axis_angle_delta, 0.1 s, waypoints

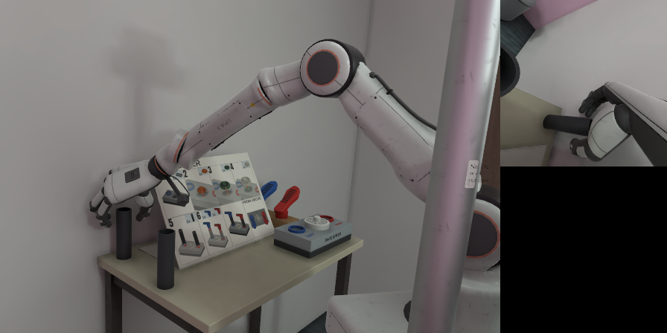R 635 593 119, 63 10 -77, -17 99 -1, 64, tips 21 24 176, 33 109 178, 9 110 178, -14 57 94, -30 56 85. Camera -451 497 481, 96 -22 -19, -22 -97 6

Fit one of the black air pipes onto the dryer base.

position: 0.3 0.1 -0.1; rotation: -0.21 -0.90 0.38 0.6; gripper: 6.4; thumb: 0.0 0.0 0.0; index: 0.0 0.0 0.0; middle: 0.0 0.0 0.0; ring: 0.0 0.1 -0.1; little: 0.0 0.0 0.0
